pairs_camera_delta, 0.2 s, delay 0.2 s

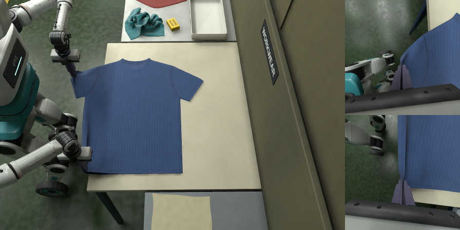R -396 233 1341, 0 52 85, 100 0 0, 4. L -522 -216 1585, 0 52 86, 100 -1 1, 3. Base. Camera 1310, 0 -52 -85

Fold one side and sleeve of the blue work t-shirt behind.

R: position x=-2 y=+0 z=+0 rotation rx=+0.0 ry=-0.1 rz=+0.1 grip=-4 | L: position x=-2 y=+0 z=-1 rotation rx=+0.1 ry=-0.1 rz=+0.1 grip=-3 | base forward=+0 left=+0 turn_left=+0.0
